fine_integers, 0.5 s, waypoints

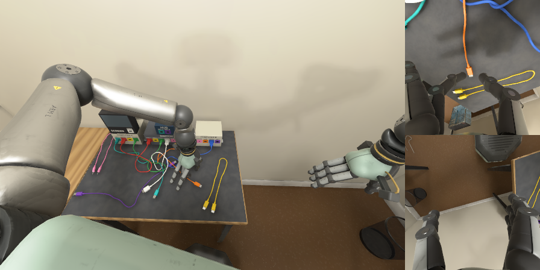R 424 -330 276, 0 0 -100, 0 100 0, 126, tips 0 -75 145, 23 74 147, 0 74 147, -23 74 147. L 447 150 82, -4 -8 -100, 86 -50 0, 23, tips 0 21 145, 23 -102 130, 0 -20 147, -23 -103 129. Base. Camera 129 19 711, 64 17 -75, 25 -97 0
42362,-33031,27628,3,31412,-6,12610,0,-7532,14508,2303,7366,14673,0,7366,14673,-2303,7366,14673,44741,15008,8197,26782,15412,-1186,2310,0,2114,14516,2303,-10184,12994,0,-1966,14663,-2303,-10258,12885,0,0,0

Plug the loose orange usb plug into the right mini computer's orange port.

42401,-33055,27540,10,31436,21,12610,0,-7528,14510,2303,7360,14675,0,7360,14675,-2303,7360,14675,43888,13142,4289,26531,15691,-1325,2291,0,2081,14508,2303,-10255,12956,0,-1953,14668,-2303,-10271,12871,13,-15,3
